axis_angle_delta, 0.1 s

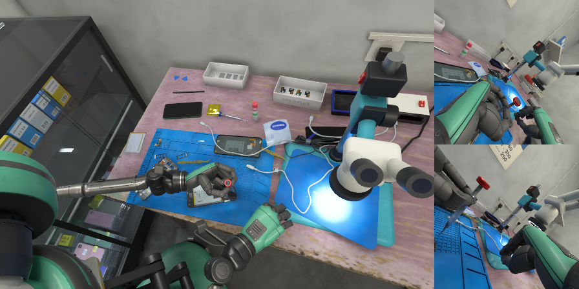R 495 46 50, 61 10 -79, 76 24 61, 0, tips 13 40 123, 22 48 125, 4 50 125, -12 51 122, -28 53 109. L 425 144 95, 44 -89 -12, -89 -45 1, 0, tips 17 -38 105, 19 -54 107, 7 -45 63, -10 -43 56, -22 -41 51. Camera 362 -77 694, 13 52 -84, 88 -45 -15

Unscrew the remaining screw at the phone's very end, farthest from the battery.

right position: 0.0 0.0 0.0; gripper: 0.0; thumb: 0.2 0.3 0.0; index: 0.0 0.2 0.0; middle: 0.0 0.0 0.0; ring: 0.0 0.0 0.0; little: 0.0 0.1 0.0
left position: -0.2 -0.1 0.0; rotation: 0.00 0.00 -1.00 9.5; thumb: 0.2 -1.5 -0.9; index: 0.3 1.5 -1.1; middle: 0.0 0.0 0.0; ring: 0.0 0.0 0.0; little: 0.1 0.0 0.1
